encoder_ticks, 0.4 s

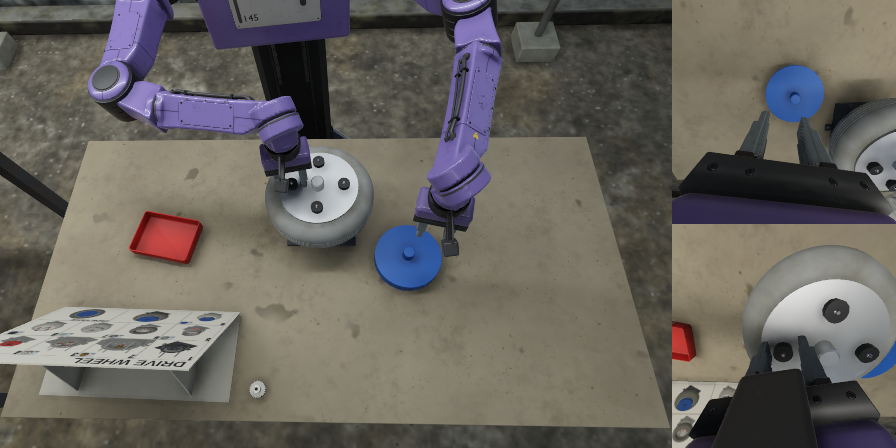R joints 80 19 99 91 -59 -119 -74, 488 -6 165, 0 0 -100, -9 100 0, 40. L joints 102 28 67 51 -40 -101 -149, 657 270 199, 0 0 -100, -35 -94 0, 40. Torso joints 730. Base. Camera 968 68 957, -42 1 -91, 10 99 -3
2960,2259,3179,3080,1372,699,1203,40,3214,2368,2814,2634,1598,895,357,40,730,0,0,2048

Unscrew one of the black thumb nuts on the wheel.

3052,2264,3071,3077,1400,811,1828,40,3211,2367,2814,2632,1597,897,355,40,732,0,0,2048
